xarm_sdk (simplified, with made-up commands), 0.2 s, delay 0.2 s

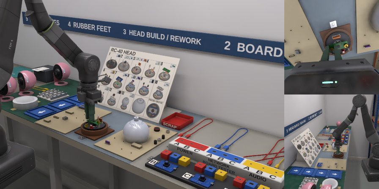R 404 -202 61, 0 0 -100, -35 -94 0, 15. Base. Camera -630 -959 596, 84 43 -33, 45 -89 1
arm.set_servo_cartesian([403.7, -201.9, 61.0, 179.9, 0.2, -20.7])
arm.set_gripper_position(119)
base.move(0.0, 0.0, 0.0)

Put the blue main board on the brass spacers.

arm.set_servo_cartesian([404.6, -202.8, 91.1, 179.9, 0.1, -20.7])
